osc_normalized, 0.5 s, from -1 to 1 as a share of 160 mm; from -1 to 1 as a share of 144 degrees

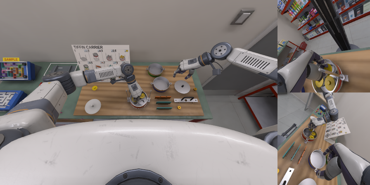R 473 -268 235, 0 1 -100, 20 98 1, 38, tips 15 10 124, 15 84 126, 6 43 74, -10 40 66, -21 39 60. L 380 30 106, 0 0 -100, 86 52 0, 5, tips 15 -36 125, 24 -56 126, 7 -57 125, -10 -42 58, -22 -42 52. Base. Head 0 63. Camera 112 0 718, 45 0 -89, 0 -100 0

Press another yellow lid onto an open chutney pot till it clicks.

[0.000, 0.000, 0.000, 0.000, 0.000, 0.000, 0.20, 0.000, 0.000, 0.000, 0.000, 0.000, 0.000, 0.000, 0.000, 0.000, 0.000, 0.000, 0.000, 0.000, 0.000, 0.000, -0.039, -0.005, -0.131, 0.001, -0.002, -0.004, 1.00, 0.000, 0.000, 0.000, 0.000, 0.000, 0.000, 0.000, 0.000, 0.000, 0.000, 0.000, 0.000, 0.000, 0.000, 0.000, 0.000, 0.000, 0.000, 0.000, 0.000]
